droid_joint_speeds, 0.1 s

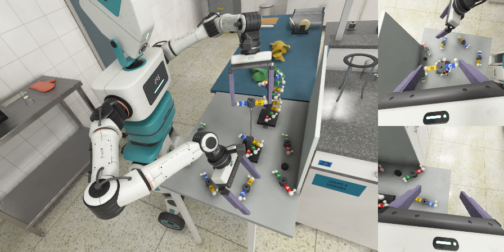R joints 90 60 -95 113 -122 72 69, 552 -292 112, 52 -9 -85, -17 -99 0, 128. L joints 109 15 -87 70 -66 82 -23, 528 -33 298, 7 -40 -91, -99 -16 0, 116. Torso joints 383. Base. Camera 575 -639 780, -34 65 -68, 94 29 -20

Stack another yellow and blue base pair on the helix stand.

[0.00, 0.00, 0.00, 0.00, 0.00, 0.00, 0.00, 0.00, -0.12, 0.06, -0.05, 0.16, -0.09, -0.15, 0.04, 0.16, 0.000, 0.000, 0.000, 0.00]
